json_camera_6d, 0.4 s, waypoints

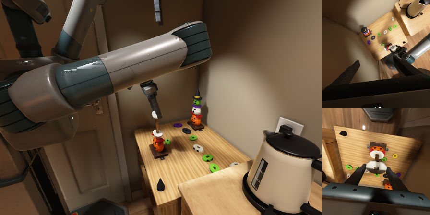R -23 29 783, 30 85 44, -32 -35 88, 78. L -8 -471 794, 10 92 37, -9 38 -92, 128. Base. Camera 577, -3 -92 -38
{"right": {"position": [-0.023, 0.029, 0.783], "rotation": [-0.899, 0.403, -0.173, -0.324, -0.345, 0.881], "gripper": 0.078}, "left": {"position": [-0.008, -0.471, 0.794], "rotation": [0.991, -0.061, -0.123, -0.091, 0.380, -0.921], "gripper": 0.128}, "base": [0.000, 0.000, 0.000]}

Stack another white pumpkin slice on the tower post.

{"right": {"position": [-0.021, 0.100, 0.811], "rotation": [-0.899, 0.402, -0.174, -0.325, -0.345, 0.881], "gripper": 0.072}, "left": {"position": [-0.008, -0.471, 0.794], "rotation": [0.991, -0.059, -0.122, -0.091, 0.380, -0.921], "gripper": 0.128}, "base": [0.000, 0.000, 0.000]}
